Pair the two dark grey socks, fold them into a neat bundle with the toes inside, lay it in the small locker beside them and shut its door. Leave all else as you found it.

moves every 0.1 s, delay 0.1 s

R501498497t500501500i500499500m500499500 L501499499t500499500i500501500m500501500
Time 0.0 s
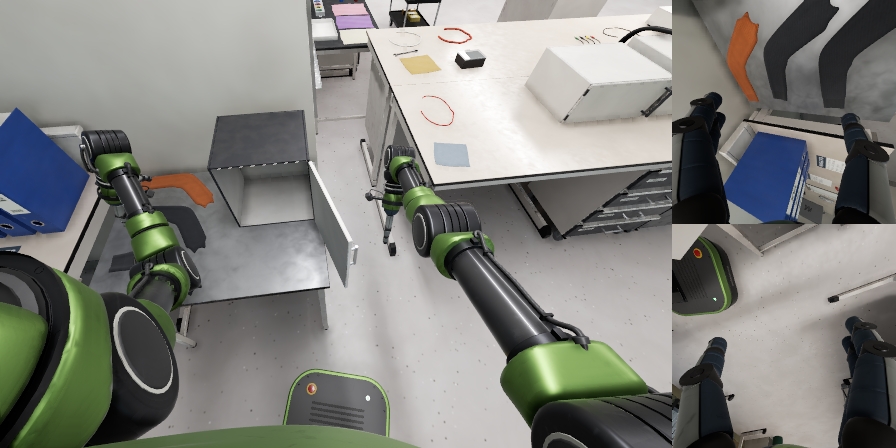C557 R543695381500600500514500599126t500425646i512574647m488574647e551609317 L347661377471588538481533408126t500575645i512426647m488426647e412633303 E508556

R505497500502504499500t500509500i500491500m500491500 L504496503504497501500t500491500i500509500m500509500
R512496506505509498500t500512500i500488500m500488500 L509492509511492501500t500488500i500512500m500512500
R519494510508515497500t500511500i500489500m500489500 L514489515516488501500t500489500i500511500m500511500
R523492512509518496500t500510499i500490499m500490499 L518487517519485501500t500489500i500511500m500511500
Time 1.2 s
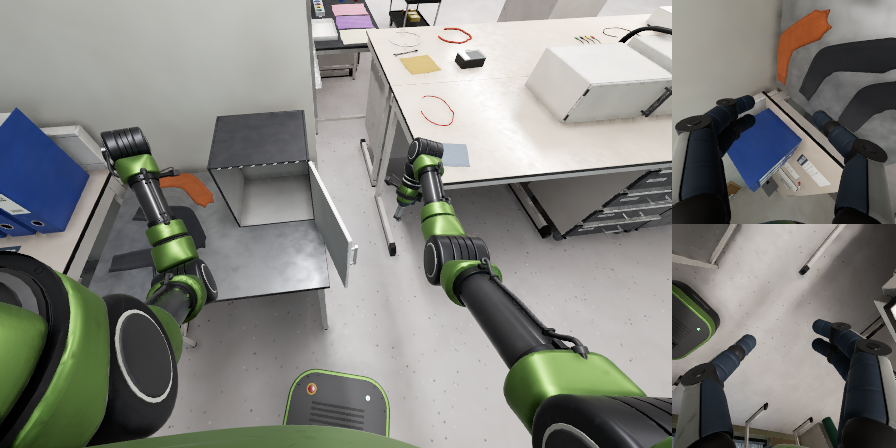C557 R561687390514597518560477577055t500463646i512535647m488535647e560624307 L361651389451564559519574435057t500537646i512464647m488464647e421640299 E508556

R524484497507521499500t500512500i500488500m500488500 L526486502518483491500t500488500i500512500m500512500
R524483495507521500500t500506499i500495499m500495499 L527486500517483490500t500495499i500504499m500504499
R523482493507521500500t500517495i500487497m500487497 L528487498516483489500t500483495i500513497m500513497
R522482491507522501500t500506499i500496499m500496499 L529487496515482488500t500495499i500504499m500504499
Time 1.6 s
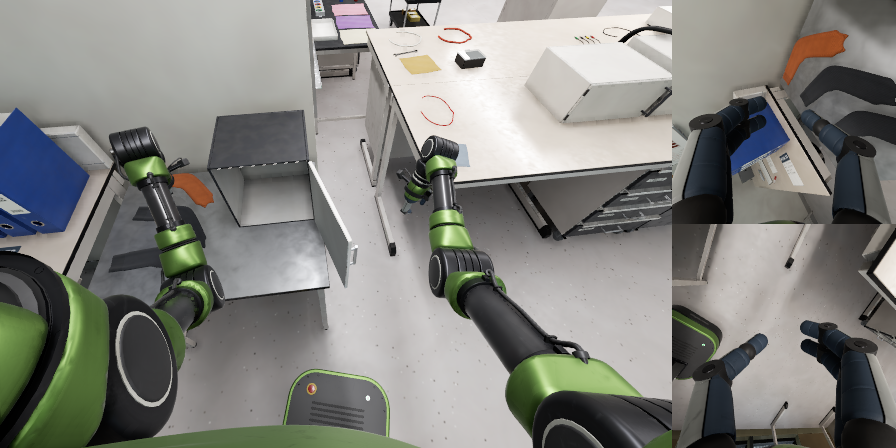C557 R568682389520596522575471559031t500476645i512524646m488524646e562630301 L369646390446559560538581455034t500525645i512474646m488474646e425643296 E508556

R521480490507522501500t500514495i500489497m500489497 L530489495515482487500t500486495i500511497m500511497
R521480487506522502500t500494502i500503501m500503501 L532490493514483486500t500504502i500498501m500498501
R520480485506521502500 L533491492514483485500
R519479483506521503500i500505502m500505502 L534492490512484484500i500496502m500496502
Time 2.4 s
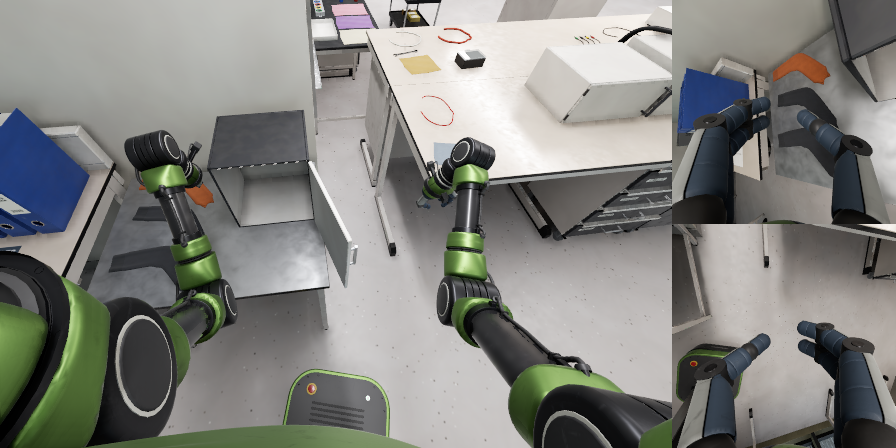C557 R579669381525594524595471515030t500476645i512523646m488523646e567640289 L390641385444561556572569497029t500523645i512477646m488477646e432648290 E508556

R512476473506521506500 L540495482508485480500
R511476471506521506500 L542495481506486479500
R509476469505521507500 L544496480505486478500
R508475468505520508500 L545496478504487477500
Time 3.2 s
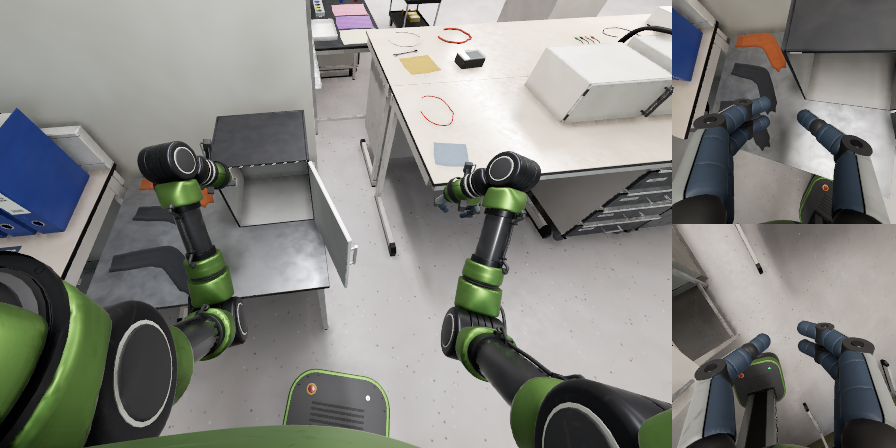C557 R584654362521595525594488469030t500476645i512523646m488523646e568648275 L417639373462579548592528527029t500524645i512477646m488477646e438652282 E508556

R496473458506519511500 L549495469498490476500
R494472456505518511500 L550494467496491475500
R491471454505518512500 L551493466495492475500
R489471452505518513500 L552492463494493475500
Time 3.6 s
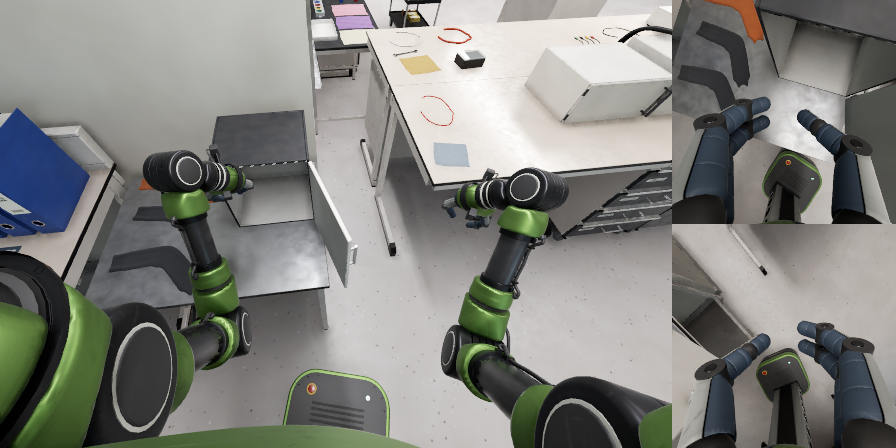C557 R583645349515595527587501450030t500476645i512523646m488523646e568652266 L433638363479588542593505536029t500524645i512477646m488477646e440653278 E508556

R486470450506517513500 L552491461492494475500
R483470448506517514500 L552490459491494476500
R485475457505513511500 L542492465492496480500
R489484472503508508500 L527494476
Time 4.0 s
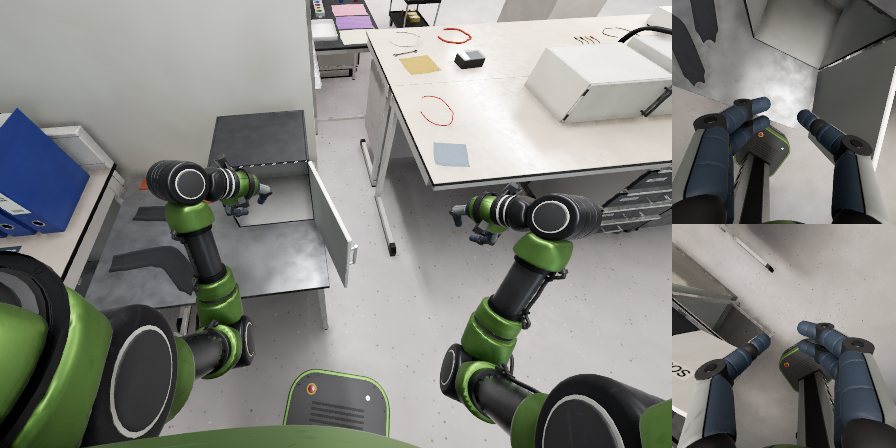C557 R578636334507595532575516436030t500476645i512523646m488523646e566655257 L450636352499594534589485543029t500524645i512477646m488477646e443655274 E508556

R495492487501504504500
R498498495 L504499496
hold
hold
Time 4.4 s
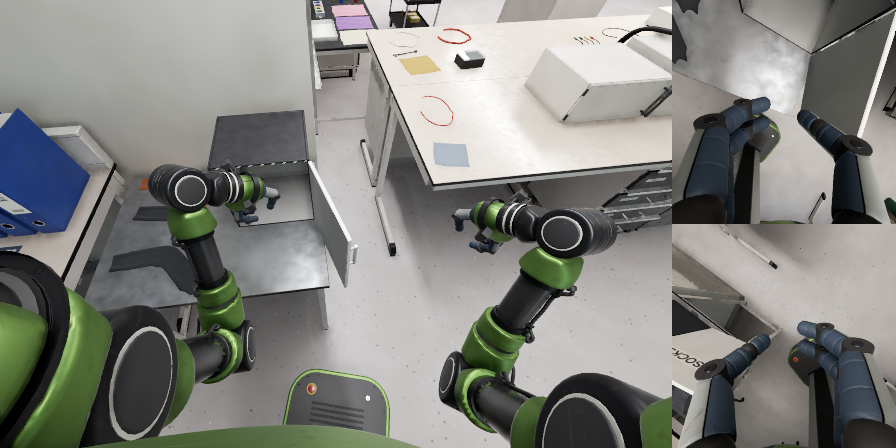C557 R577635331504595532572519434030t500476645i512523646m488523646e566655256 L453635349504595532588481544029t500524645i512477646m488477646e443655273 E508556

hold
hold
hold
R500498497 L499499497
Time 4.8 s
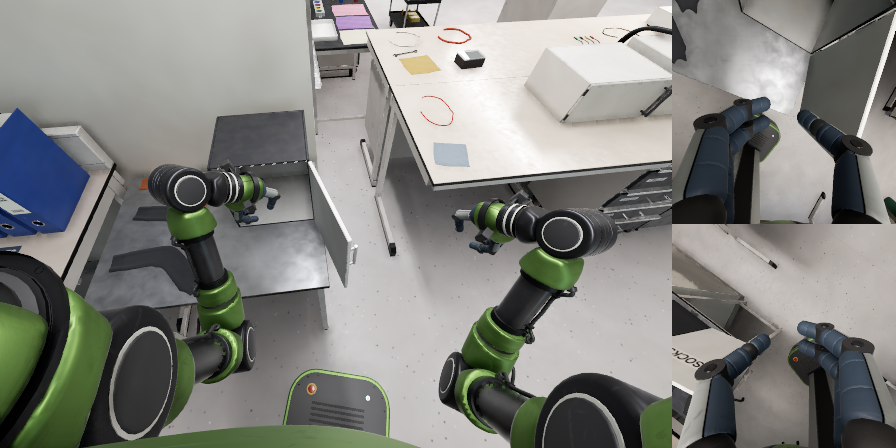C557 R577635331504595532572519434030t500476645i512523646m488523646e566655256 L453635349504595532588481544029t500524645i512477646m488477646e443655273 E508556

hold
hold
hold
hold
B500502500
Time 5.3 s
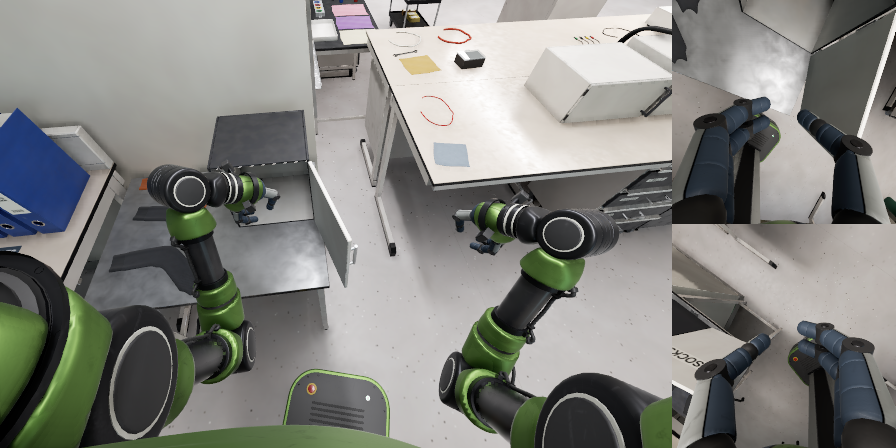C557 R577634331504595532572519434030t500476645i512523646m488523646e566655256 L453635348504595532588481544029t500524645i512477646m488477646e443655273 E508556

B501506502
B502513503
B503521505
L496500500 B504528507
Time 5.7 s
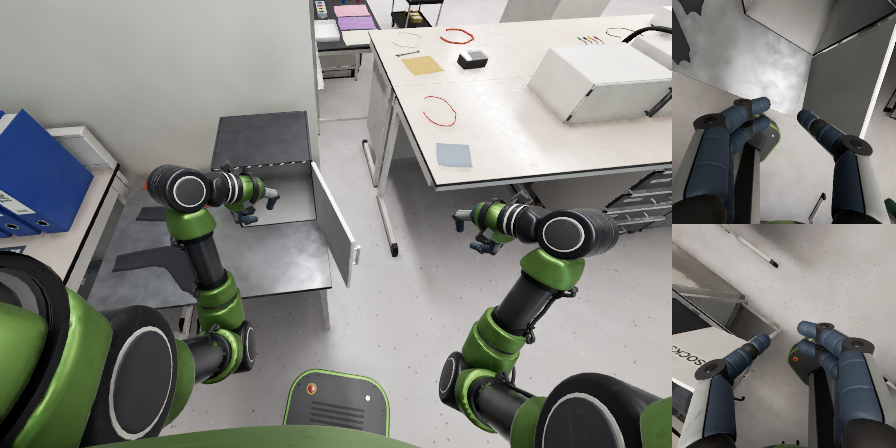C557 R576635331504595532572520434030t500476645i512523646m488523646e564655256 L452635349504595532588482544029t500524645i512477646m488477646e441655273 E508556

B505534509
B506541510
B507547512
B507551513
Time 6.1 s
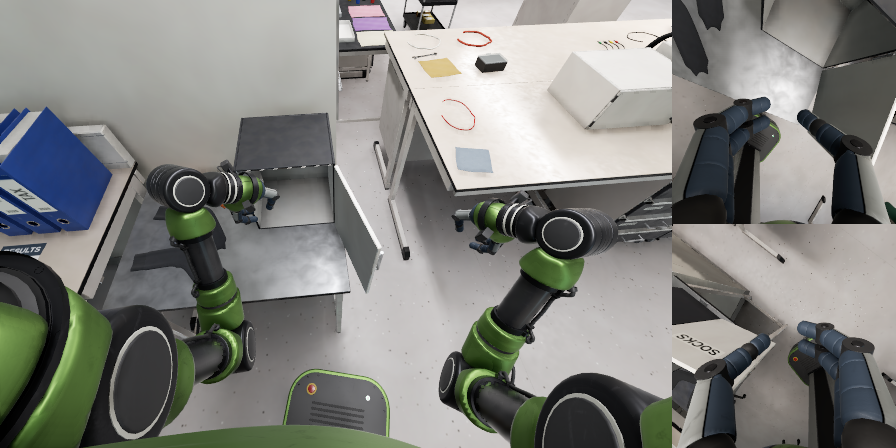C557 R576634331504595532572519434030t500476645i512523646m488523646e565655256 L452635349504595532588481544029t500524645i512477646m488477646e442655273 E508556

B507555514
B508560515
B509564516
B509567517
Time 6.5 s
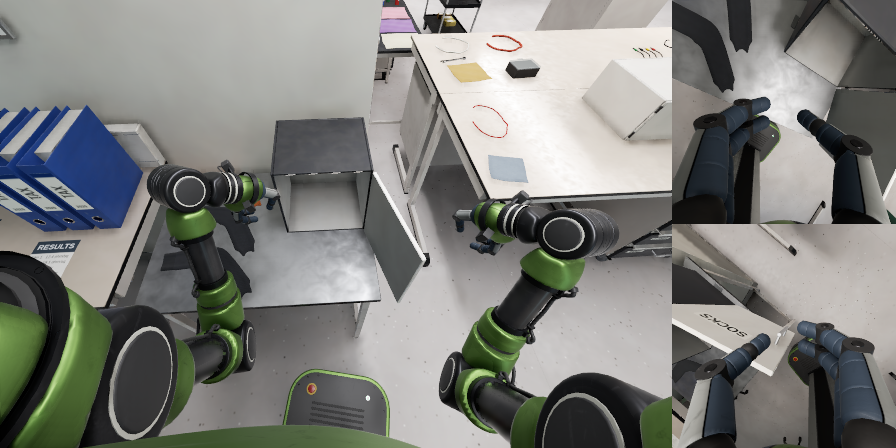C557 R576635331504595532572519434030t500476645i512523646m488523646e565655256 L452635348504595532588481544029t500524645i512477646m488477646e442655273 E508556

B509569518
B509571518
B510571518
B510571518
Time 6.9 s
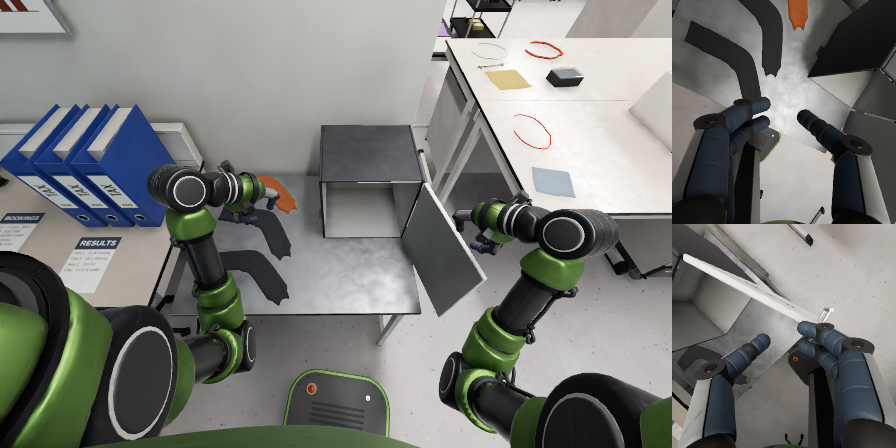C557 R577634331504595532572519434030t500476645i512523646m488523646e566655256 L453635348504595532588481544029t500524645i512477646m488477646e443655273 E508556

B510570518
B509569517
B509566516
B508563516
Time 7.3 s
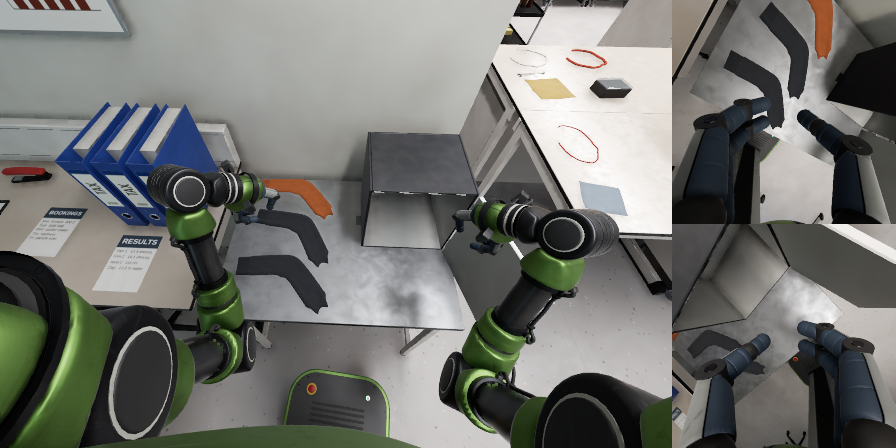C557 R577634330504595532572519434030t500476645i512523646m488523646e566655255 L453635348504595532588481544029t500524645i512477646m488477646e443655273 E508556

B508559516
B508556514
B507551513
B506545511
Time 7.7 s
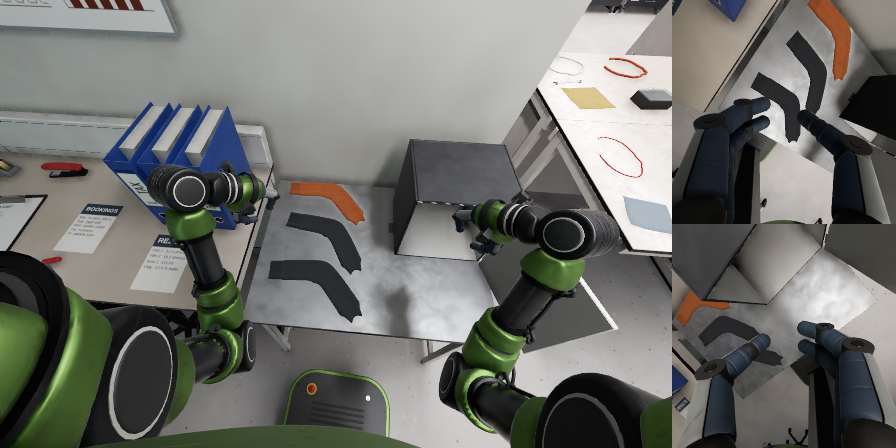C557 R577634331505595532572519434030t500476645i512523646m488523646e566655255 L453635348504595532588481544029t500524645i512477646m488477646e443655273 E508556

B505539510
B505533508
B504527507
B503519505
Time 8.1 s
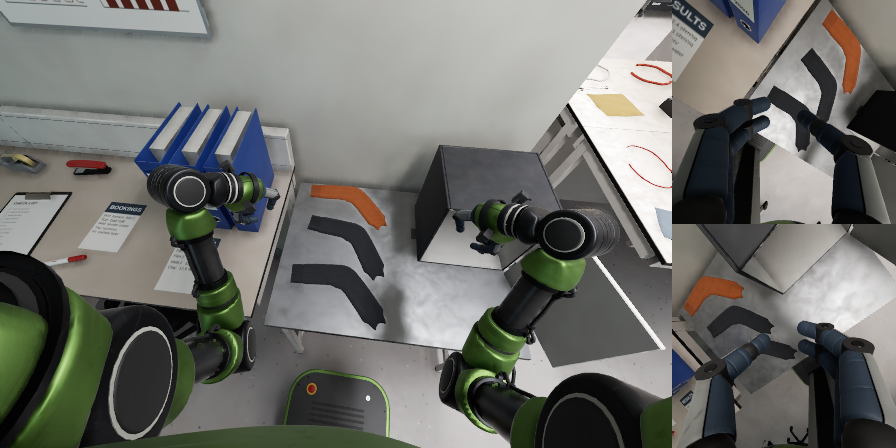C557 R577634330505595532572519434030t500476645i512523646m488523646e567655255 L453635348505595532588481544029t500524645i512477646m488477646e444655273 E508556

B502512503
B501505501
hold
hold
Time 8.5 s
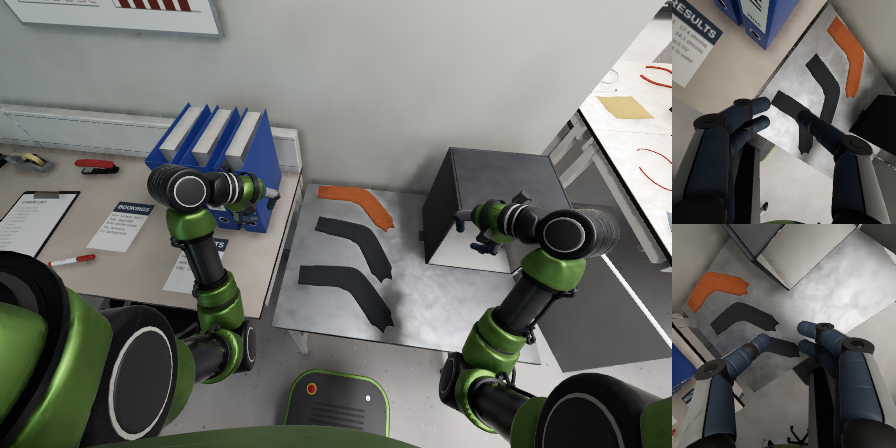C557 R577634330504595532572519434030t500476645i512523646m488523646e567655255 L453635348504595532588481544029t500524645i512477646m488477646e444655273 E508556

hold
hold
hold
E499500
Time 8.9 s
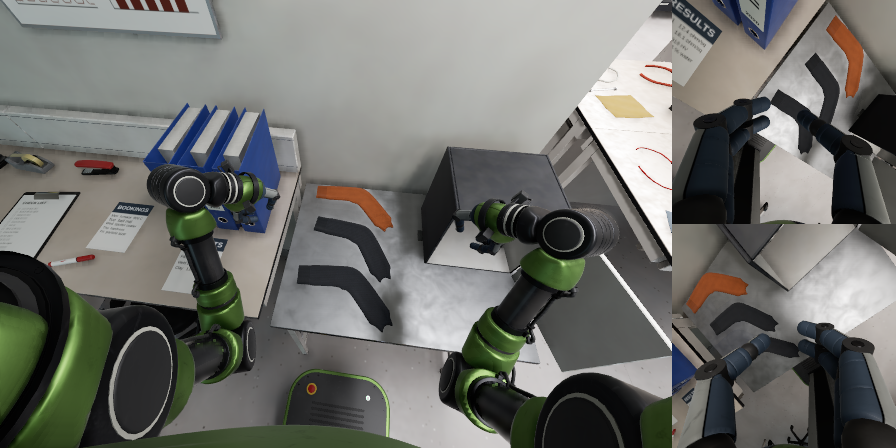C557 R577634331504595532572519434030t500476645i512523646m488523646e566655256 L453635348504595532588481544029t500524645i512477646m488477646e443655273 E508556

E484499
E459498
E436496
E430496
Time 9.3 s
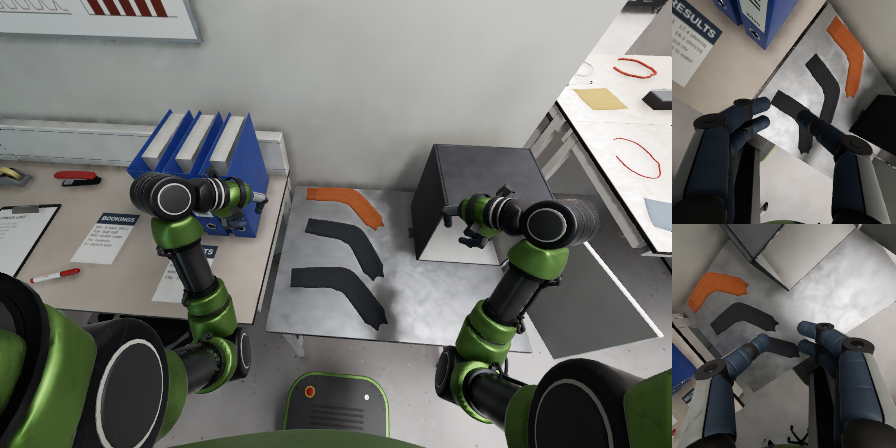C556 R563635340500595532580519444030t500476645i512523646m488523646e562655264 L438635341500595532582481555029t500524645i512477646m488477646e438655265 E501556

E447497
hold
hold
hold
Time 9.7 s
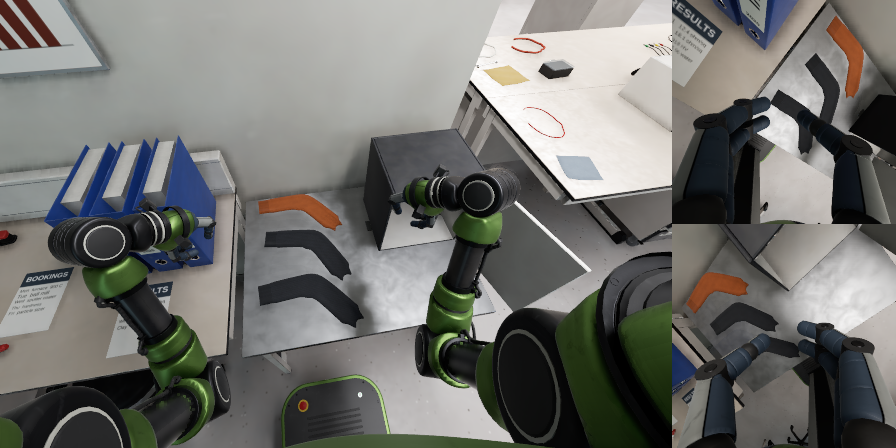C556 R543635349494595532589519459030t500476645i512523646m488523646e555656274 L419635328494595532571481568029t500524645i512477646m488477646e433656253 E490555

hold
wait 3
R500502499 L500502499
R500507499e500507501 L500507499e500507500
R500514499e500515501 L500514499e500515501
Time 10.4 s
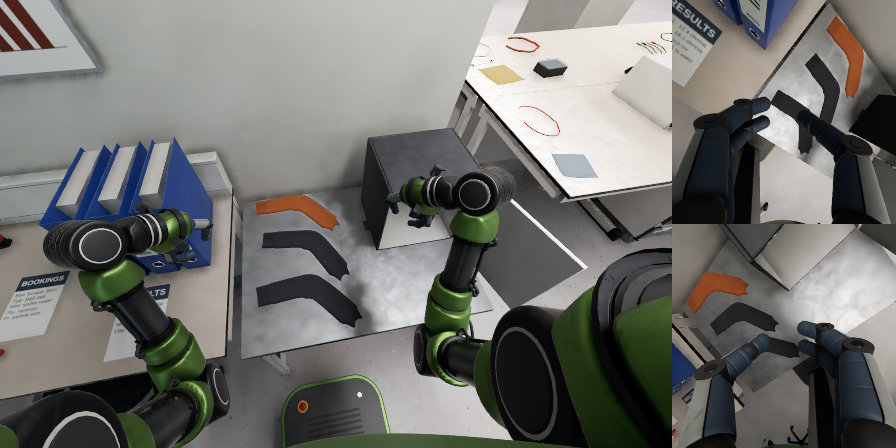C556 R542635349494595532589519459030t500476645i512523646m488523646e555656274 L419636328494595532570481569029t500524645i512477646m488477646e433656253 E490555

R500522498e500523501 L500522499e500523501
R500529499e500528498 L500529499e501528498
R500534499e499530495 L500534499e502530495
R500533499e499530496 L500533498e502530496
